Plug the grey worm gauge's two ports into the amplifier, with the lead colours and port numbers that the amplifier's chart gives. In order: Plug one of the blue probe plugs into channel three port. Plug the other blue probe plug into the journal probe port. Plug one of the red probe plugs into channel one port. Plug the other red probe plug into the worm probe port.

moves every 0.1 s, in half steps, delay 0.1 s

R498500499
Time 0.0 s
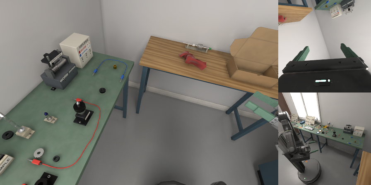C549 R606580322438507578423478441110e596503237

B502498503
B507494510
B515488521
B523482531
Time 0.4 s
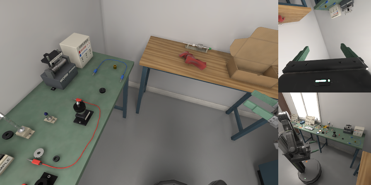C549 R604580324436507577424478439110e597503238

B530477541
B536473550
B542469557
B547466563
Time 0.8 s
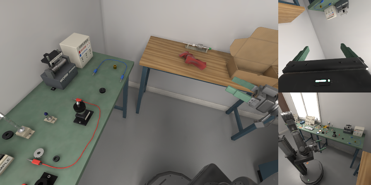C549 R592580342427507568433478429110e596503253

B550463569
B553462573
B555461574
B556460575
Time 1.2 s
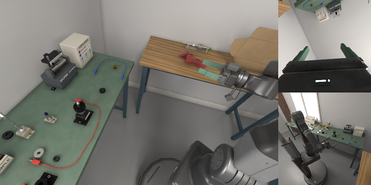C549 R569580366414507551449478417110e592503279

B555460575
B553462572
B550464568
B546466563
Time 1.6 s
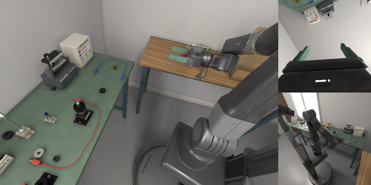C549 R540580385405507530469478408110e581503306

B541469556
B535474549
B529478540
B522483530
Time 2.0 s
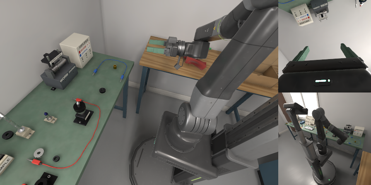C549 R515580395401507514484478404110e569503324

B514489520
B506495510
hold
hold
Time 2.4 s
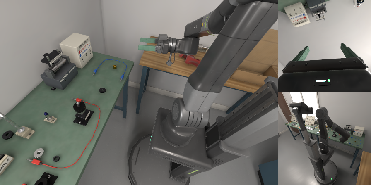C549 R508580397401507509489478403110e563503330

hold
hold
hold
hold
R499500497529498498500
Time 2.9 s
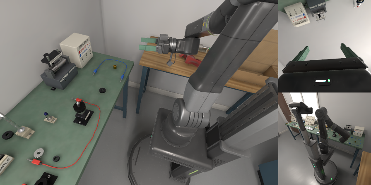C549 R508580396401507509489478403110e563503330

R498500499562496494500
R498500499584494493500
R501500498598492491500
R501500498605492489500
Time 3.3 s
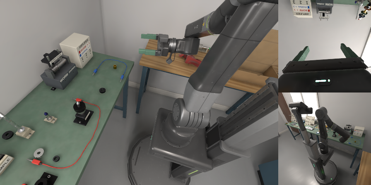C549 R508580396401507509492518402110e563503331

R498498499607492490500
R498498499609492491500
R498500499609492491500
R499500497607494490500
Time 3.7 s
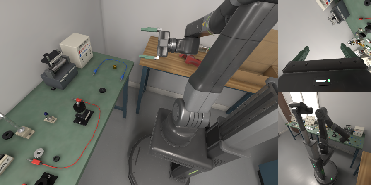C549 R508580397401507509501583445110e563503331

R499500497607494490500
R499500497607492490500
R500500500607492490500
R500500500607492490500
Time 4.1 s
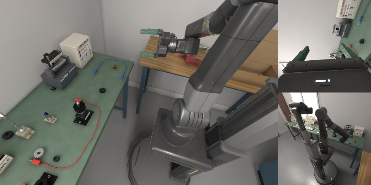C549 R508580396401507509509597523110e563503330

R498500499607492490500
R499500497607492490500
R498502499601492490460
R494512504568486489460
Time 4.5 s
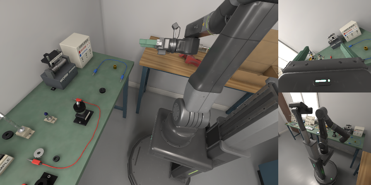C549 R508580396401507509511549586110e563503331

R489524510532478488460
R487534514515472485500
R486538516514470484460
R484538517514470484466
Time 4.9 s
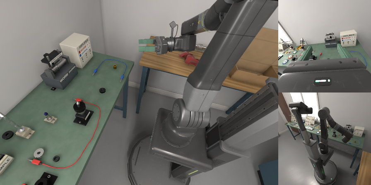C549 R507585399401514497499516599076e563504339

R484542517514470484500
R486544518514470484500
R485546520514470484500
R484550521514472484500
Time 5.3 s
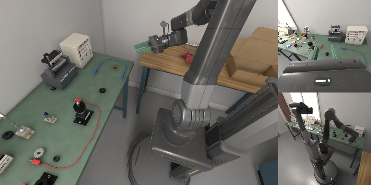C549 R503594403407527476477507597042e560507354

R483552523515472487500
R482556525515470487500
R480558526514470484500
R480560526515470485500
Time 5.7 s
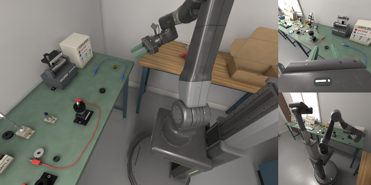C549 R500606409418540460456501590042e554513368

R482562527515470487500
R482564527515470487500
R482566527515470487500
R482566527515470487500
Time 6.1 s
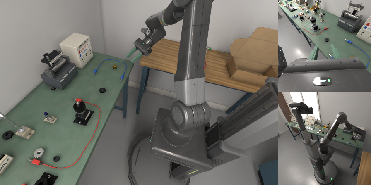C549 R496619415434553447437497577042e545521380

R482564525515470487500
R483562523516470489500
R483562523516470489500
R486560522515468491500
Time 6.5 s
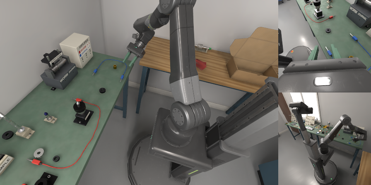C549 R492634421452564440420497560042e535531390

R487556520513468490500
R487552519513468490500
R488550517512468492500
R489542515511470494500
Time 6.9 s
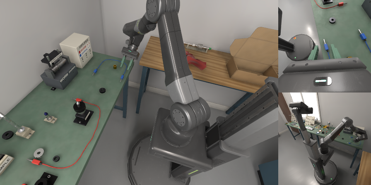C549 R489647426473573437408498538042e525541396

R493534512509474495500
R497522501
R499514493503496499500
R501504492
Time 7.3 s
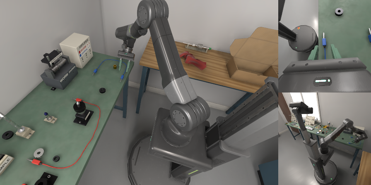C549 R486655429487577438402500521042e518548398

R500500496
R501498498500500500500
hold
R500500496
R499508488
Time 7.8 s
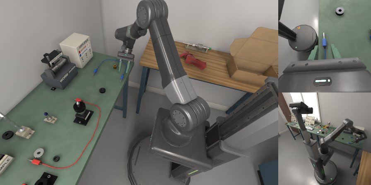C549 R486656428487578438402500520042e517548398

R498516479
R498522475
R497524472500502500500
R497520477
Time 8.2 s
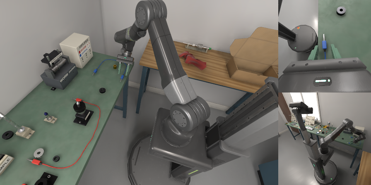C549 R486660424487578438402500521042e516548397

R499512482
R500506491
hold
hold
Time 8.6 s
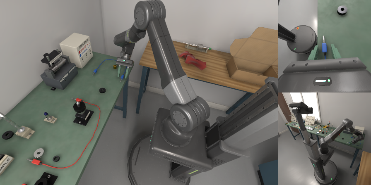C549 R485662422487578438402500521042e515549397

R502498496500500500460
R502498496500500500460
R501498498500500500460
hold
R501498498500500500473
hold
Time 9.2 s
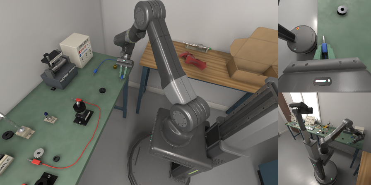C549 R485662422487578438402500521015e515549397

R501496498
R501480503502508501500
R500462509504516500500
R493456521507526499500
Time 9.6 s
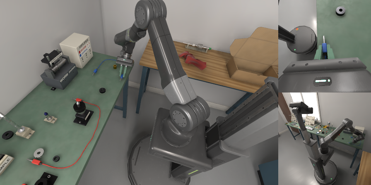C549 R485660422484578439403500525015e516548397

R483460534510532498500
R476466544508536497500
R471472546508538497500
R467480545506538496500
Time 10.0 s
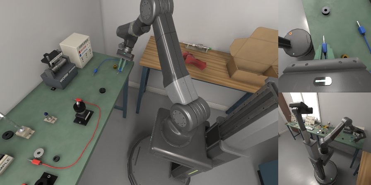C549 R481652431472582449412500548015e520542394

R465482544506538496500
R464484543503538497500
R462486542503538497500
R461490540503538499500
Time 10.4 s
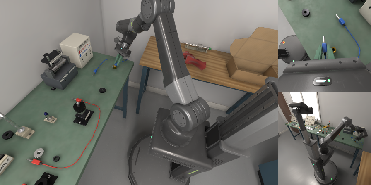C549 R473648441462584462430501571015e521541393

R459490539503538499500
R460492537502538501500
R458494536502538501500
R459496534499538502500
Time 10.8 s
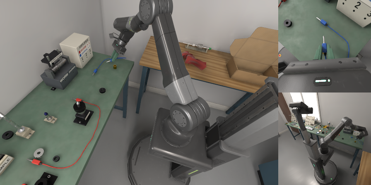C549 R464647450453585475453500588015e519542393

R458496532498538504500
R456498531500536504500
R457500529500536504500
R457504529499538506500
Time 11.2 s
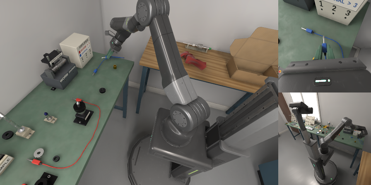C549 R454647457446584488479500598015e517544393

R457508527501538507500
R458512525501538507500
R461514524500536509500
R465518524502534510500
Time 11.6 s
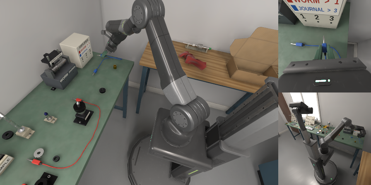C549 R444649464441581504508501600015e513546393

R471520520503530508500
R477512512502518505500
R482502507
R486498502
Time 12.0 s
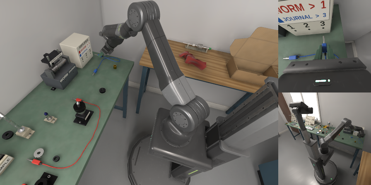C549 R438653468439578516526500597015e509549393

R490498498
hold
hold
hold
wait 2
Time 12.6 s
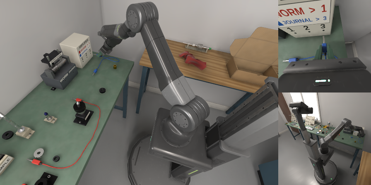C549 R436653468439578516525500597015e508550393

R502496496
hold
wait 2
R490496502
R480496506500502500500
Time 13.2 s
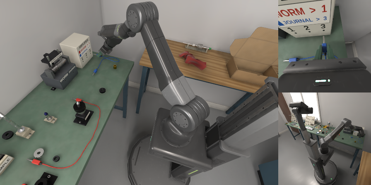C549 R436653468439578516525500597015e508550393

R478498506
R481498503
R484498502
R481498503
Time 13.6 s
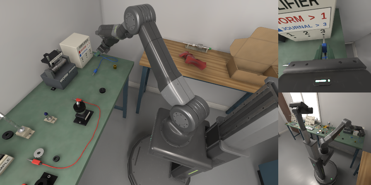C549 R432653469439578516526501597015e505553393

R476498505
R472496505
R472496505
R472496505
